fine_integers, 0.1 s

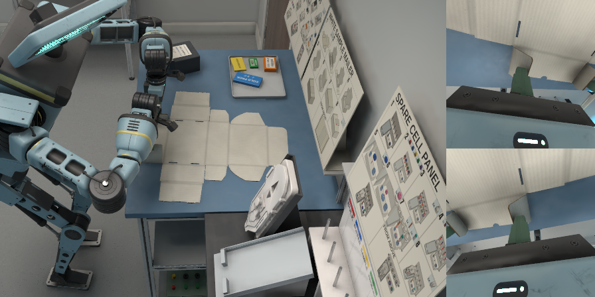R 429 -93 66, 0 11 -99, 0 -99 -11, 0. L 431 94 65, 1 -11 -99, 0 -99 11, 0. Base. Camera 680 -1309 1318, -1 70 -72, 100 4 3
42858,-9328,6624,-30275,38,52,0,43063,9378,6476,30334,81,122,0,0,0,0

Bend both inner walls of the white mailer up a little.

43248,-10008,9327,-30467,36,1,35,43453,10011,9278,30526,83,73,0,-10,14,0
